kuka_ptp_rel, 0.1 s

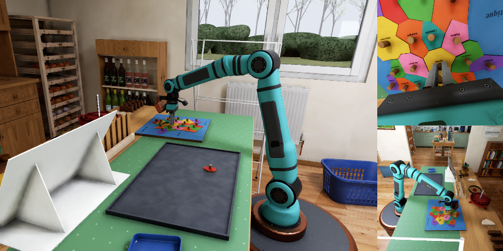R joints 27 13 100 0 67 -25, 690 -313 31, 0 0 -100, 3 100 0, 10. Camera 349 1089 527, 16 -93 -33, -98 -18 4

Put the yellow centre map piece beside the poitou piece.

GRIP(24.3)
